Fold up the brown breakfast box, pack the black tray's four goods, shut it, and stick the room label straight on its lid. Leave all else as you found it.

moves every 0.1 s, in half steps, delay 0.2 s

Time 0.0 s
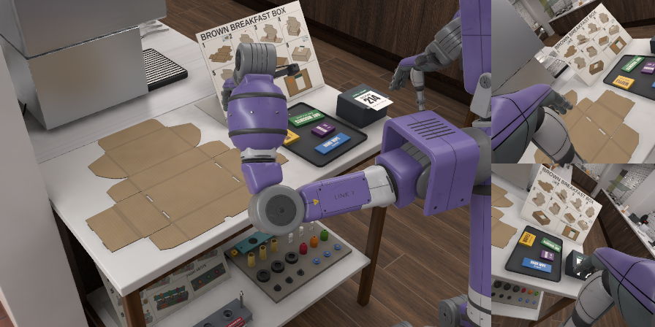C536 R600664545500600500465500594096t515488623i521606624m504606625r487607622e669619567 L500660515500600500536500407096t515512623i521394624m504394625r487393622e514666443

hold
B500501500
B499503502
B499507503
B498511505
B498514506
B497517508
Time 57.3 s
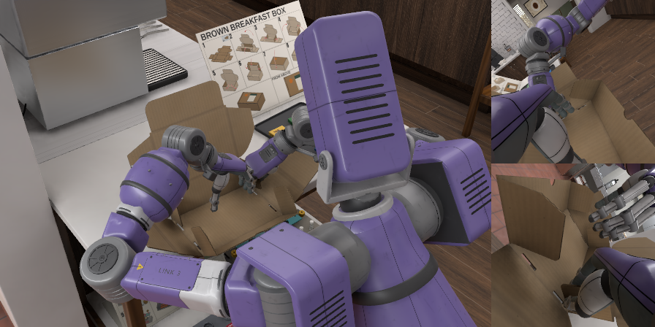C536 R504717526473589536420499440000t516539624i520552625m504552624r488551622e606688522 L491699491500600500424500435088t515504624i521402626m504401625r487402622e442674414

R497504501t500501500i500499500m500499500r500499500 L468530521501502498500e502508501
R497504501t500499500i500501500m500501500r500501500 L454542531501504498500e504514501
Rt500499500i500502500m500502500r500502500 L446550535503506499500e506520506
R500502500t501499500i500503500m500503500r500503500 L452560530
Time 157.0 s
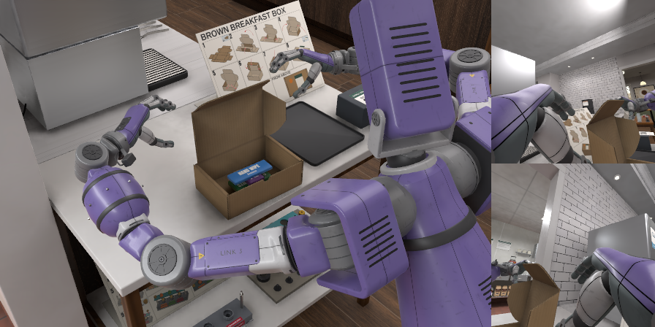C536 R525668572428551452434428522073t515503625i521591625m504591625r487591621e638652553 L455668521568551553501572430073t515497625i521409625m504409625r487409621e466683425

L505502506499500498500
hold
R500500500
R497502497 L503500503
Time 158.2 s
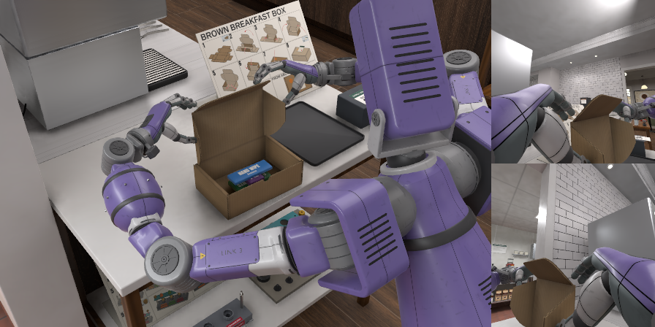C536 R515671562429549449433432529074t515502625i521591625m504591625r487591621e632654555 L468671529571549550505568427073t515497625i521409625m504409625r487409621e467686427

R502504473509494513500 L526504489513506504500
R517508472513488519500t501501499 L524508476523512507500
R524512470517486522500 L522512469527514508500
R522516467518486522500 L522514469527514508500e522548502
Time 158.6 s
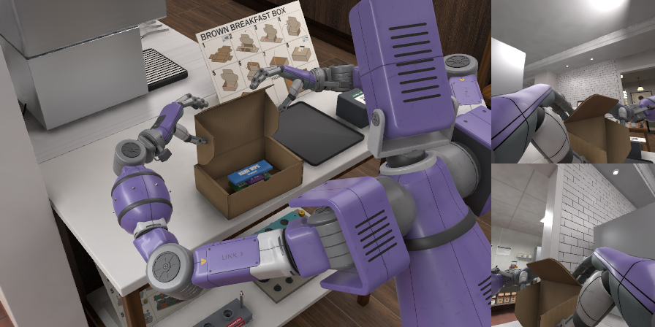C536 R514671557428547449436427523074t514502625i521591625m504591625r487591621e632657555 L474671528572547552501573432073t514498625i521409625m504409625r487409621e468689425

R522518467518486522500 L522518469528514510500e527552508
R522520469520484523500i500499500 L524520470528516512500t501500499e526546510
R522522469523484521500t501499501 L524524470527516514500
R519524470523486520500 L521524471525514514500
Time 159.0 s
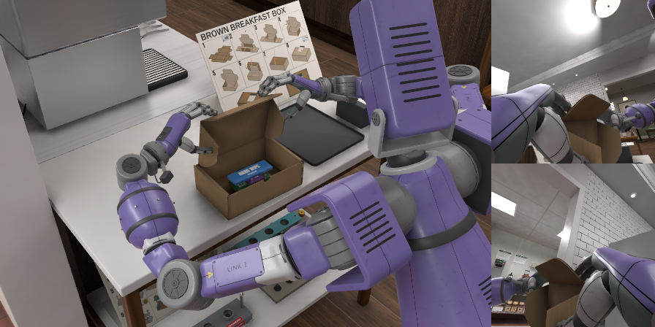C536 R519674550426542448447415506073t515503624i521592625m504591625r487591621e635663555 L479674521573542553489585448074t515497625i521409625m504409625r487409621e472698425

R519526472521486519500 L521526473525514516500t501500500
R516530474522486517500i500498500 L520530477524516518500
R516532475524486518500 L517532478524516518500
R513530479525486516500e487508502 L515532479522514517500
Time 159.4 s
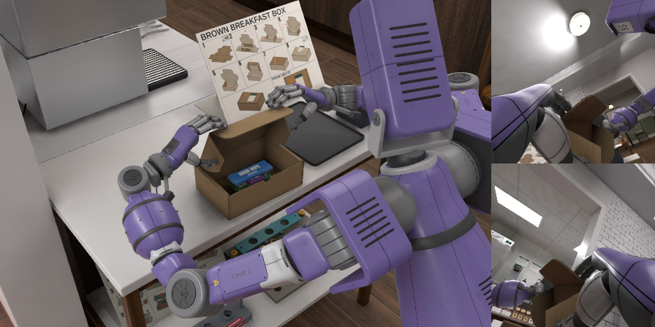C536 R523679544425540447460409487074t515502625i521592625m504591625r487591621e635668554 L483679515574540554474591467074t515498624i521408625m504409625r487409621e476704425

R511528483521488513500i500498501e491504502 L513528483519510514500t500500501i500502501
R507518490514492508500e496502501 L509520490514508510500
R504512495t500501500i500497501 Li500503501
Rt500503500m500499500r500497500 L502504501t500499500
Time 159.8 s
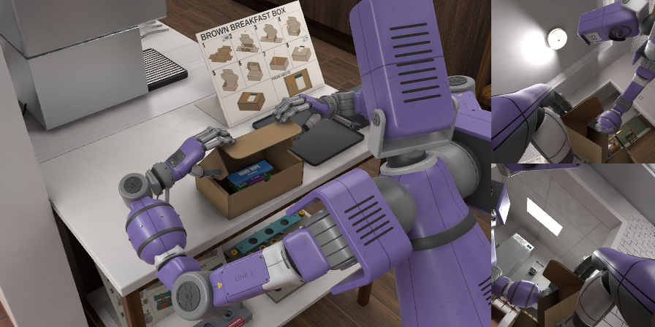C536 R526685539425541447472409469075t516502625i521592625m504591625r487591621e634671554 L486685511574540554462591484075t516498624i521408625m504409625r487409621e478707427

R498500499500500500500t500507500i500496500m500498500r500495500 Lt500497500i500501500m500501500r500503500
R498500499 Lt500493500i500503500m500502500r500504500
Rt500506500i500496500m500497500r500497500
Rt500506500i500495500m500496500r500497500 Lt500493500m500503500r500503500
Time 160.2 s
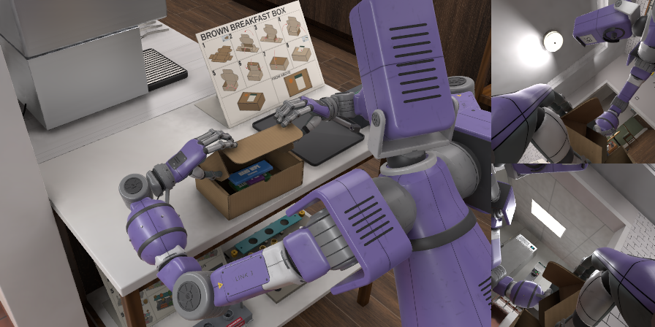C536 R526686539426541447474409467071t516505625i521590626m504591625r487587621e633671554 L486686511574541553461591486073t516497625i521408626m504409625r487410621e478708427

Ri500495500r500497500 Lt500494500i500504500m500504500r500503500
Rt500505500i500494500m500496500r500497500 Lm500504500
Rt500503500i499496500 Lt500495500i499505500m500504500r500502500
Rt499501500 Lt499497500i499504500m500504500r500502500
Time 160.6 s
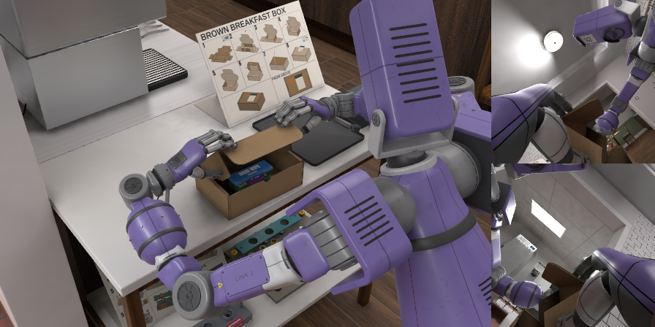C536 R526686539426541447474409467065t516509625i521589626m504589625r487584621e633671554 L487686511574541553461591486067t516492625i521410626m504410625r487415621e478708427

Rt499499500i499498500m500498500 Lt499499500i499503500
Ri500498500 Lt499501500i500502500m500503500
R511490512t500498500i500499500m500499500r500502500 Lt500501500i500501500m500502500
R530472524t500494500i500503500m500503500r500507500 Lt500501500
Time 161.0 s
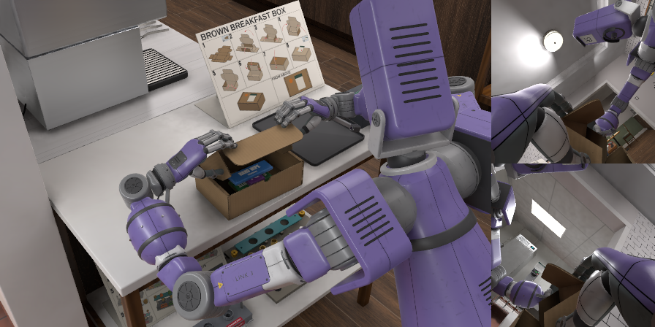C536 R526686539426541447474409467065t515509625i521588625m504588625r487582621e633671554 L487686511574541553461591486065t515491625i521411625m504411625r487417621e478708427

R532458524499516496500t500491500i500507500m500507500r500512500 Li500501500
R519454512497540491500t500492500i500507500m500507500r500511500 Lt499501500
R511454505496554486500 Li500501500
R508452502496558486500 Lt499501500
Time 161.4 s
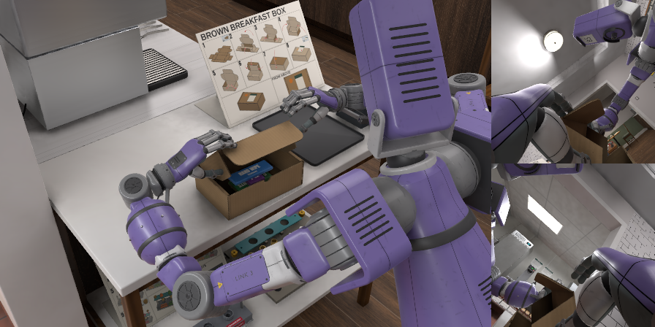C536 R531680543422542453469410470077t515501625i521593626m504593626r487592622e639668553 L486686511574541553461591486066t516492625i521410625m504411626r487417621e478708427

R506458502496552486500i500501500m500501500
R506464502497548489500
R503468503498542491500
R501474498496538486500 Lt500501500
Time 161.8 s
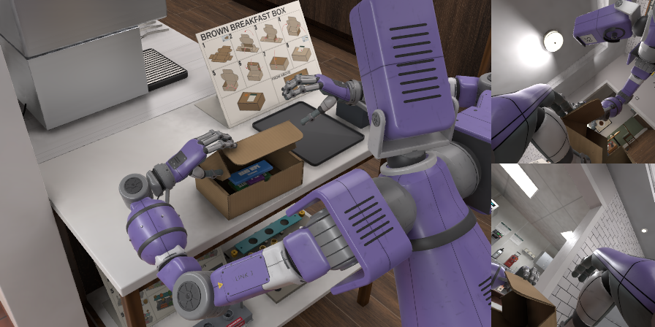C536 R532670545415550484452413489082t515498625i521596626m504595626r487596622e655665547 L486686511574541553461591486067t515492625i521410625m504411626r487417621e478708427

R497478495494534484500
R493480496493532481500e477536508
R482486490487530473500
R468496480480528463500
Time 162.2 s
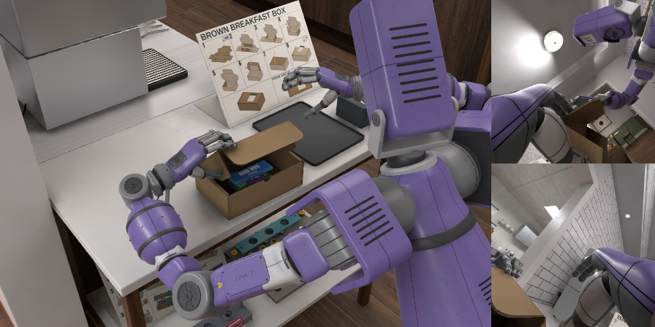C536 R532665545419558506442419506083t515498625i521596626m504596626r487596622e658671544 L486686511574541553461591486067t516493625i521410625m504411626r487417621e478708427

R462500472478528454500
R462504472477528451500
R462504472476528453500
R462504472476526453500
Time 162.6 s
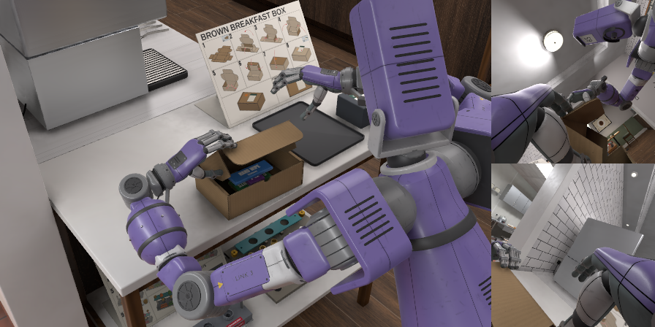C536 R526665541440580510425440530083t515498625i521596626m504596625r487596622e643671552 L486686511574541553461591486067t516493625i521410625m504411626r487417621e478708427

R460506472475528451500e371434507
R462506474477528451500e375432492
R461506476477526451500e386442483
R461506476476526453500
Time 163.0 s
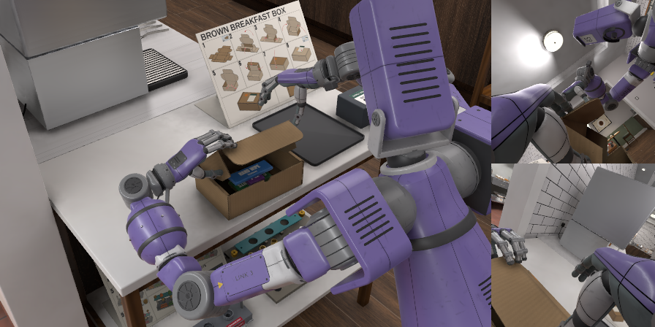C536 R519667534473596502419476554083t515498625i521596626m504596626r487596622e615660556 L486686511574541553461591486067t516493625i521410625m504411626r487417621e478708427

R460508473476526453500e400446464 Le501500498
R459510471476526453500e411434455
R451522469481520465500e426438453
R442536462490514478500e437456454
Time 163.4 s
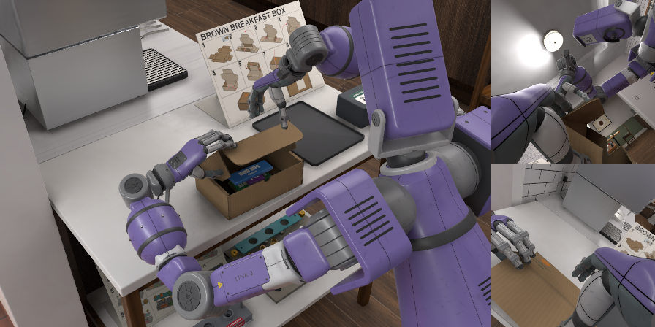C536 R512669528507599486429515569083t515498625i521596626m504596626r487596622e592648551 L486686511574541553461591486067t516493625i521410625m504411626r487417621e478708427

R448546466495508490500e448486466 Lt499501500i500501500m500501500r500499500
R459548471 L496498501t499503500i500499500m500499500r500495500
R477534487 L473490500498498501500t499504500m500498500r500492500
R493512496 L444482500493494504500t500504500m501498500
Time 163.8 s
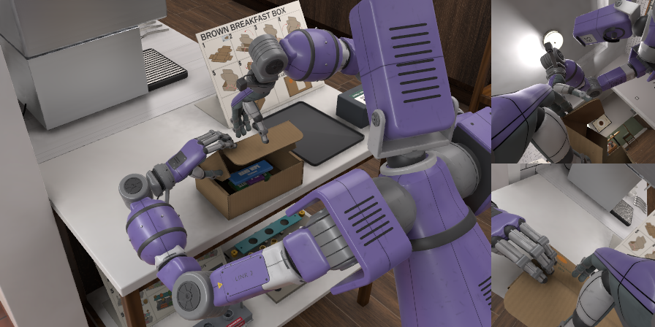C536 R502677520520595477440530574083t515498625i521596626m504596626r487596622e577639541 L486686511574541553461591486068t515493625i521410625m504411626r487416621e478708427

L431496515476482516500t500503500
L435522537457468527500t500501500m500499500
L437538550446458534500
Ri500499500m500499500 L440542553445456536500
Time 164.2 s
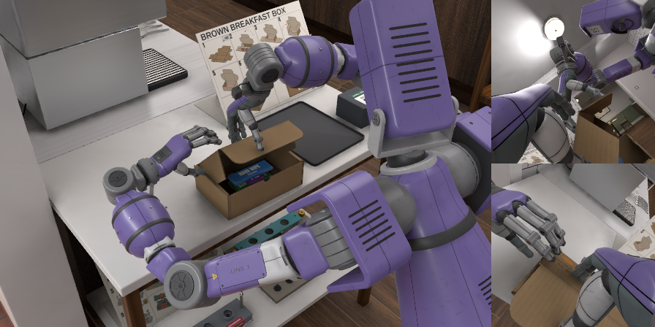C536 R500679519519595477439530574083t515498625i521596625m504596625r487596622e575641540 L475685513566553553456585471074t515498625i521409625m504409626r487409621e474702429

L445542552443456537500e474442503
L458544550444458535500
L494546542445456536500
R500502500502500501500t500501500i500498500m500498500r500499500 L533550537447456536500
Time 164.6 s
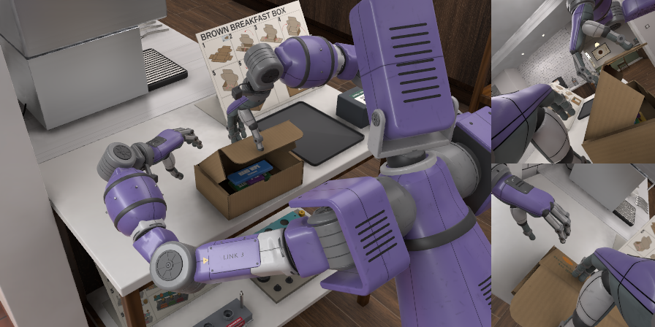C536 R500679519519596477439530574083t515498625i521596625m504596625r487596622e575641540 L462696523534585540454552428074t515498625i521409625m504409626r487409621e469690429

R503508497514500510500t500506501i500496501 L550546521460466530500
R506516493527500523500t500516501i500491501m500495500r500497500 L552540509471476521500
R506520495532500526500t501523500i500487501m500494500r500494500 L531526501484488510500
R503520497530500526500t500513500i500492500m500497500r500495500 L513510500
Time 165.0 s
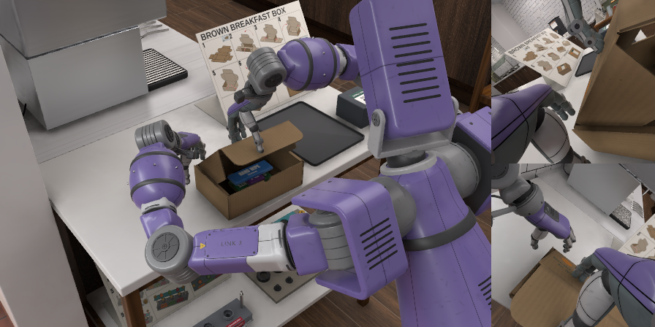C536 R500680519514598484438521575079t515500625i521594626m504595625r487595622e576641541 L467706529506599512469514406074t515498625i521409625m504409626r487409621e467684432

R500518500529500523500t500503500m500498500r500494500 L502502499
R499518502527500523500i500495500m500497500r500493500e509496505 L502500499
R499518502527500523500t500501499e504496501 L503500497
R499518504527500523500m500497500e500500500
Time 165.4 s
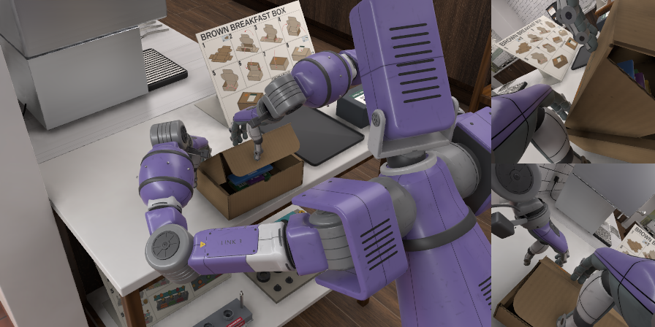C536 R500684519496600506436493577062t515511625i521586626m504590625r487588622e579641543 L469709528503600508472509404074t515498625i521409625m504409626r487409621e467684432

R498518506529500523500t500504500r500498500 L503502497
R496514507529500523500t500504500 L503500497
R496516507529500523500 L503500497
R498516508529502523500 L503500497
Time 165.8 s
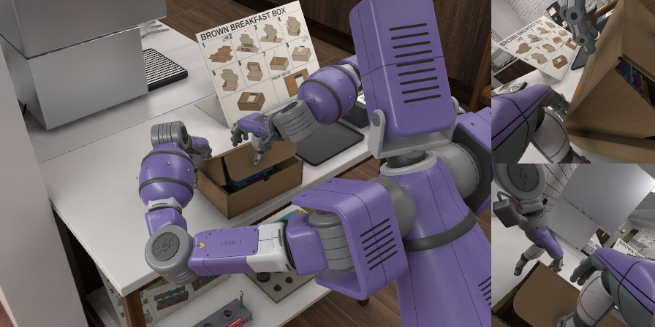C536 R499687520479595525439468573060t515510625i521584626m504586625r487583622e579641543 L470709528503600508472509404075t515498625i520407625m504409626r487409621e466684431

R501522502529502523500 L505502497
R506528495525500520500e476514489 Li502503501
R507532492520500516500t500506500i500496500m500496500e473518486 L502500499
R507528492515500513500r500496500e478518489 Li502504501
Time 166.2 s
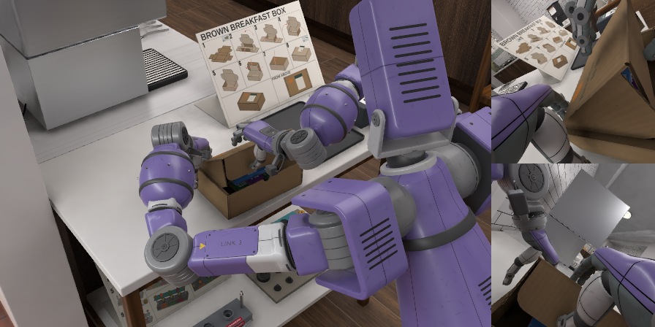C536 R499690521465583542447445564059t515511625i521584626m504586625r487583622e576643542 L470709527503600508473509404075t515498625i520407625m504409626r487409621e466684431

R506524495t501505499i500496499m500496499e484516491
R506520495499502498500t501505499i500494499m500497499r500495500
R503512497492502493500m500497500r500499500 Li502504501
R503512497487500488500t500506500 Li501503500
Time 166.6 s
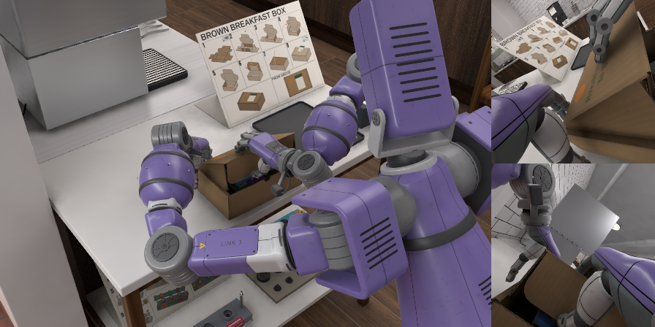C536 R500695520459577549451436559054t515514624i521582626m504582625r487580622e572646539 L470708527503600508473509404075t515498625i521408626m504409626r487409621e466684431

R511506493480500482500r500499500
R519504485472500475500t500505500i500496500m500499500r500499500 L499502504i501503500
R523502480468500474500t500501500i500499500m500499500e519496512 L496502505e499500504
R520504477468500474500t500499500i500499500m500499500r500501500e514496508 L496498507i500499500e498498508
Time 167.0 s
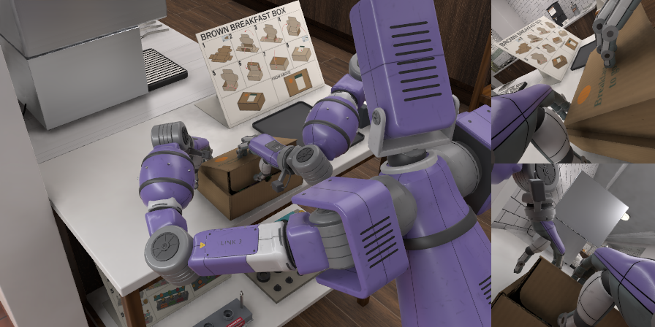C536 R502697517467586540445448566052t515515624i521581625m504582625r487579622e573647541 L470709527503600508472509404073t515498625i522411626m504409626r487409621e467683431

R517508478471500477500t500499500i500501500m500500499e508502507 Li499498500e499500504
R514514481475500480500t500498500m500501500r500503500 L497496503t500499500i499501500m500502500r500503500
R510520488480500484500t500497500i500502500m500501500r500503500 L486482504t500496500i499503500m500505500r500505500
R504520493483500487500i500502500 L471462506r500505500
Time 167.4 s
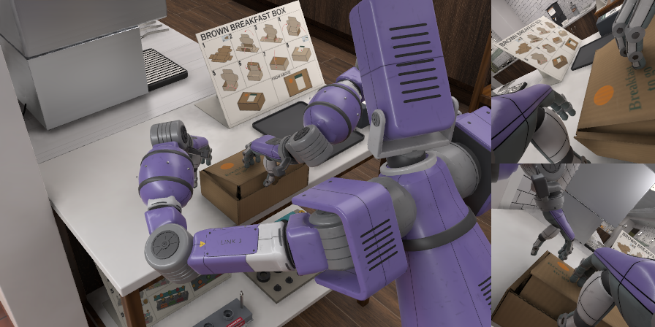C536 R507698512483597520438474574055t515513624i521583625m504584625r487580622e576647543 L469708528503600508472509404074t515498625i521410626m504409626r487409621e466683432

R503520497 L455444491t500496500i500503500m500505500r500505500
R501520498497500497500 L444434471t500496500i500503500m500505500r500505500
R501516498m500497500 L440432457502502501500t500496500i500504500m500505500r500505500
R500510500 L445440454504506499500t500496500i500504500m500505500r500505500
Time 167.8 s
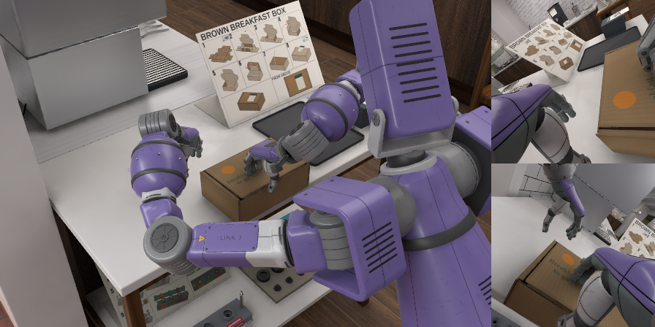C536 R508702510490599511437485576060t515511624i521585625m504587625r487582622e577650544 L462700527503600508472509404064t515494625i521414626m504415626r487415621e466680434

R500508500i500499500m500497500 L461460457512520493500t500496500i500504500m500505500r500505500
R500504500t500502500i500498500r500498500 L475478457520534489500t500496500i500504500m500505500r500505500
R497486503t500508500i500492500m500492500r500492500 L485490460525540487500t500496500i500505500m500506500r500505500
R495464509t500512500i500488500m500488500r500488500 L484490462525542485500t500496500i500505500m500506500r500505500
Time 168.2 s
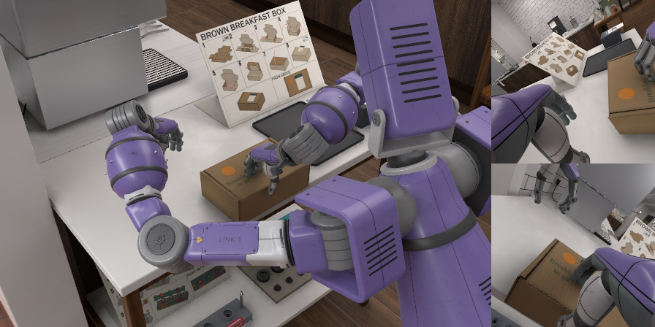C536 R508703510490599511437485576060t515511624i521585625m504587625r487582622e577651544 L453689518507599515463516409054t515489625i521419626m504421626r487422621e464675430

R498444529507502504500t500511500i500488500m500488500r500488500e521462506 L488492469520534487500t500496500i500506500m500506500r500505500
R500438548514500510500t500510500i500489500m500488500r500495500 L492494477516526490500t500495500i500506500m500506500r500505500
R502450551515500513500t500502500i500495500m500496500r500496500 L497496489508514494500t500495500i500506500m500506500r500505500
R502466542511500512500t500503500i500496500m500495500 L499500498502506499500t500495500i500507500m500506500r500505500
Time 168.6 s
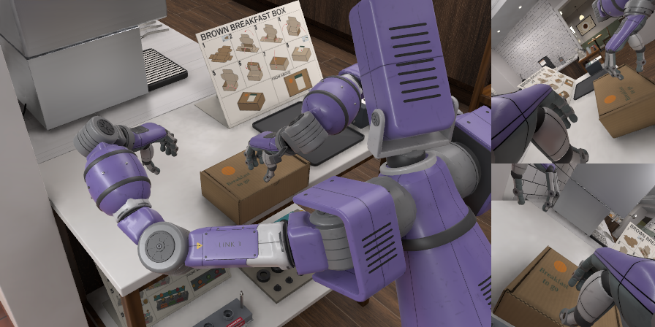C536 R508695514489598514437482576035t515523624i521572625m504574625r487570622e579647544 L450686511522594527443535426042t515484625i521426626m504429626r487428622e464677429

R501482525507500506500t500503499i500497499m500499500 Lt500495500i500507500m500506500r500505500
Rt501515496i500491498m500496499 Lt500495500i500507500m500506500r500505500
R500498500502500501500t500501500i500499500m499500500 Lt500495500i500507500m500506500r500505500
Rt501509498i500496499m500497499 Lt500494500i500507500m500506500r500505500
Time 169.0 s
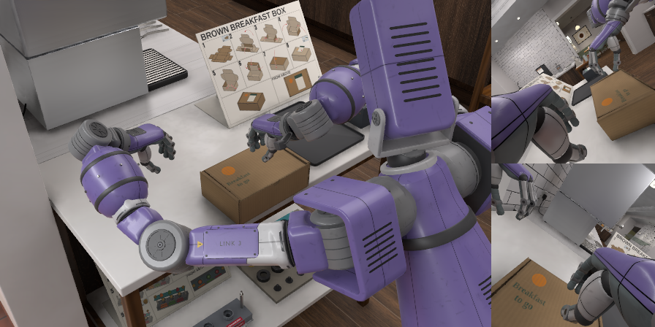C536 R508689522482596521438473574024t515528624i521566625m504568625r487567622e585643547 L450686510524593529440537429027t515478625i521434626m504436626r487434622e465677430

Rt500493502i500504501m500499501 Lt500494500i500507500m500506500r500505500
Lt500494500i500507500m500506500r500505500 B493496499
Lt500494499i500507499m500506499r500505500 B480488497
Lt500494499i500506499m500505499r500505500 B467479496
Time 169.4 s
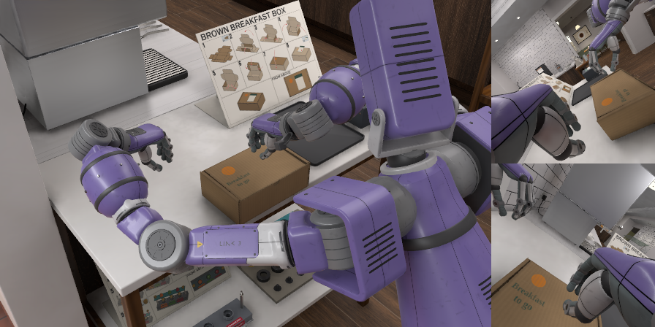C536 R508688522482596521438472574018t516532623i521564625m504566625r487567622e585643547 L450686510524593528440537429013t515471625i521443626m504444626r487441622e465677430

R510496495 L512492495t500495500r500505500 B460475495
Lm500501500r500504500 B459475495
Lt499496500 B467480496
Lt499495500 B481489498
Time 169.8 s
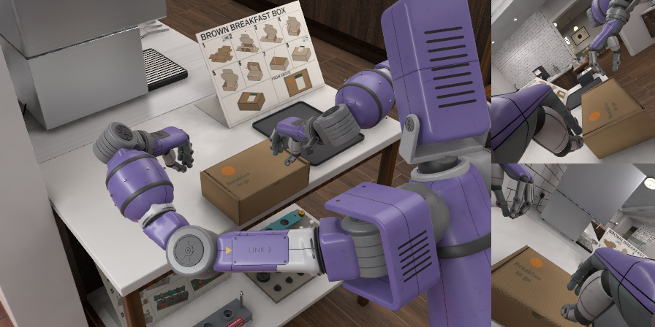C536 R525688517482596522439472575024t515527624i521566625m504566626r487567622e599643542 L467686506524593528439537430000t516464624i521450625m504450625r487447622e477677426

Lt500495500
Lt500495500
R495502503 Lt501489496i500507498m500503499
Lt503474488i499515493m501507496
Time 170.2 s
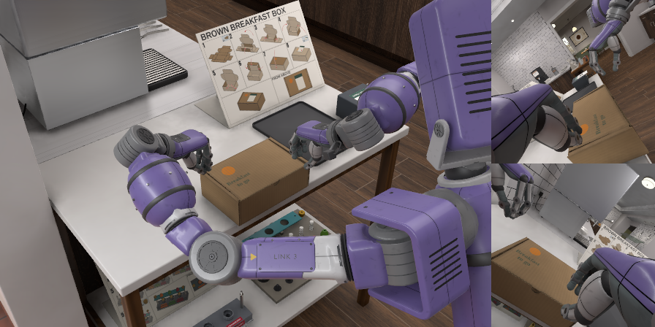C536 R533688514482596522440472575024t515527624i521566625m504566626r487567622e610643537 L475686503524593528439537430000t515460625i521449626m504450625r487449622e488677422

Lt502484493i499511496m501504498
Lt501493497i497505497m500501499
Lt501501500i496500499m499500500
L500500500t501501500i499501499
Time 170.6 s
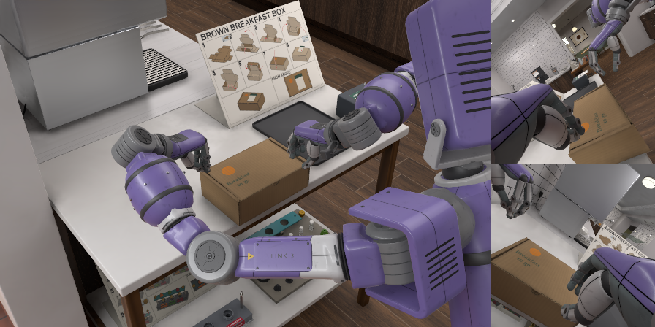C536 R532689514483596522440472575024t515527624i521566625m504566626r487567622e610643538 L474686504525593528439537430000t515454623i524451625m505450625r487449622e487677423

hold
Li500502500
R503500505502500501500 L501502502
R517500528507500506500 L506508510497498503500
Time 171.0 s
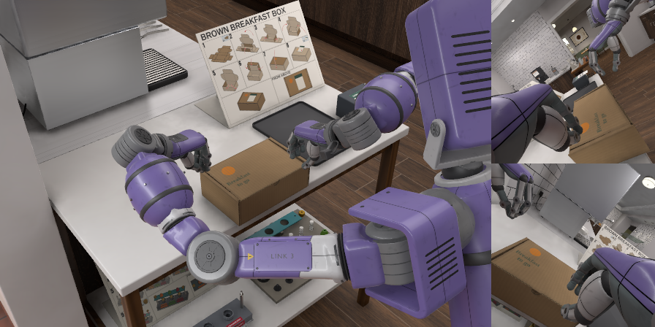C536 R532689514483596522440472575024t515527624i521566625m504566626r487567622e610643538 L474686504525593528439537430000t514457623i522449625m503450625r487449622e487677423

R535502553513500512500 L513512520495498505500
R553502577519500516500e590510533 L516514525492498506500
R560504589522498519500e606516530 L513512522494498507500
R562502592524498519500e616518524 L507508512t501500499
